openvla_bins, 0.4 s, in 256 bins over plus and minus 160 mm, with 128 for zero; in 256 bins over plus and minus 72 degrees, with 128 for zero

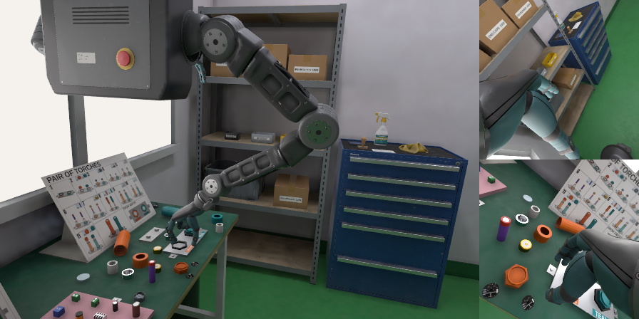R -180 262 1018, -4 97 23, -97 -9 21, 53, tips 15 13 124, 24 81 126, 7 81 125, -10 40 66. L -216 -376 1483, -5 97 23, -77 11 -63, 96, tips 15 12 123, 21 -106 124, 4 -106 125, -13 -107 122. Base. Camera 563, 4 -97 -22

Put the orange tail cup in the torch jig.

129 136 90 129 113 124 139 128 128 128 128 128 128 128 128 128 128 128 128 128 128 128 128 128 128 255 128 128 128 128 128 128 128 128 128 128 128 128 128 128 128
